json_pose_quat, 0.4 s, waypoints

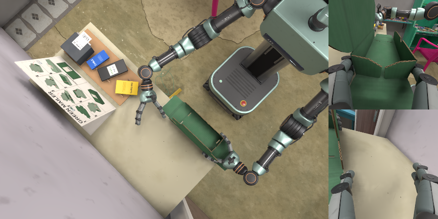R 745 -216 917, 57 75 -33, 80 -42 42, 126, tips 0 -75 146, 12 74 147, -12 74 147. L 609 102 895, 3 -96 -27, -100 -4 5, 116, tips 0 67 147, 12 -65 148, -12 -66 148. Base. Camera 793 -78 2337, -9 -9 -99, -72 70 0
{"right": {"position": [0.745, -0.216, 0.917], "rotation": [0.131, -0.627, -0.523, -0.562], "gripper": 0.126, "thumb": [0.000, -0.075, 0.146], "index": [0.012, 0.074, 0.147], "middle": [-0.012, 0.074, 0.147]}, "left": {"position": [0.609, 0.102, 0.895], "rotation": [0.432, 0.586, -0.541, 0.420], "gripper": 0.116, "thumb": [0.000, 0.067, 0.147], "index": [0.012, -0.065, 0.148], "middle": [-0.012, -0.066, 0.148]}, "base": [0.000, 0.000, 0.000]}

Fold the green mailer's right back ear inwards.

{"right": {"position": [0.748, -0.177, 0.902], "rotation": [0.146, -0.671, -0.469, -0.555], "thumb": [0.000, -0.076, 0.145]}, "left": {"rotation": [0.431, 0.584, -0.545, 0.419], "gripper": 0.102, "thumb": [0.000, 0.058, 0.150], "index": [0.012, -0.060, 0.149], "middle": [-0.012, -0.053, 0.151]}, "base": [0.001, 0.000, 0.000]}
